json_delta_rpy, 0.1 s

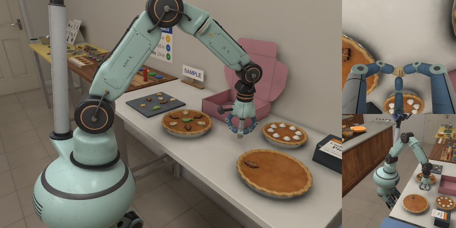R 426 -234 66, 1 0 -100, 82 57 1, 24, tips 0 -21 132, 17 9 132, -17 10 132. Base. Camera -281 -710 564, 55 71 -45, 79 -62 -1

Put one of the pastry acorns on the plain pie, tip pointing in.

{"arm": {"position": {"x": -0.6, "y": -26.3, "z": -1.4}, "rotation": {"roll": 0.0, "pitch": -0.1, "yaw": -1.2}, "grip": 0.07}}
